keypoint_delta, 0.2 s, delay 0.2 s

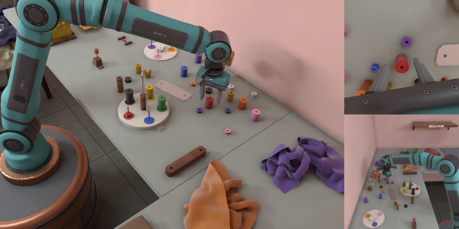R 162 775 908, 0 100 0, -90 0 44, 52. Base. Camera 817, 2 69 73, 100 -3 0

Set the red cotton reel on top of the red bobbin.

R500509500464500518536500483 B500500500
